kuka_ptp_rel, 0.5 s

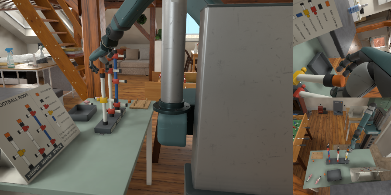R joints -52 37 88 8 -44, 491 538 326, 50 -3 -87, 7 100 0, 36, tips 13 20 123, 25 70 124, 3 72 125. Torso joints 696. Base. Camera -554 165 504, 95 13 -28, 13 -99 0

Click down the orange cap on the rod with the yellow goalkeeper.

PTP_REL {A1 0.00, A2 0.05, A3 -0.06, A4 0.02, A5 0.00}
GRIP(34.6)
SET_thumb({thumb_x 0.0, thumb_y 1.2, thumb_z 0.1})
SET_index({index_x -2.5, index_y 0.0, index_z 0.9})
